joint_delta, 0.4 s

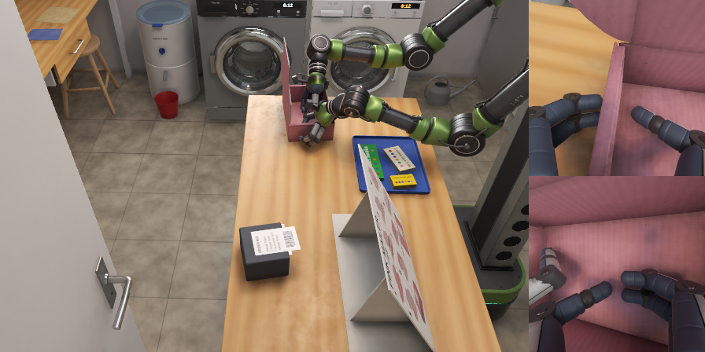R joints -2 34 65 59 -91 82, 696 -61 11, 21 34 -92, 20 -93 -30, 9, tips 0 -14 129, 12 13 131, -12 12 131. L joints -13 19 86 25 -59 92, 722 71 13, 65 16 -74, 17 -98 -6, 32, tips 0 25 129, 12 -24 130, -12 -24 130. Torso joints 606. Base. Camera 794 1318 1025, 3 -72 -69, -100 -4 0

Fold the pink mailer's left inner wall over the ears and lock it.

R503499467518512473507t500499500i500500500m500515508 L518526594522394511502t500501500i500499500m500499500 T499 B500500500
